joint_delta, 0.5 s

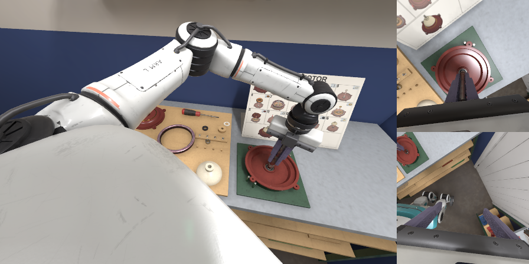R joints 18 132 13 105 -40 106 -159, 272 -379 430, 0 0 -100, 0 -100 0, 128. L joints 99 20 -113 79 102 -73 69, 525 106 79, 0 0 -100, 23 -97 0, 14. Torso joints 357. Base. Head 49 46. Camera 123 61 528, 45 53 -72, 76 -65 0

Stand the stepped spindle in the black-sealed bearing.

L489499497498492508501486 E499500
